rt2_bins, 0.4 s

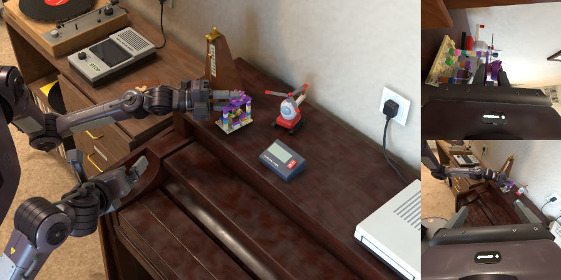R 432 -52 1206, 8 89 -44, 90 13 42, 110. L 642 404 1023, 100 6 0, 0 1 100, 26. Camera 744 -905 2141, -10 71 -69, 99 10 -4

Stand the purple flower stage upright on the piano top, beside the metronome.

0 128 128 128 128 128 128 0 128 127 127 128 128 128 214
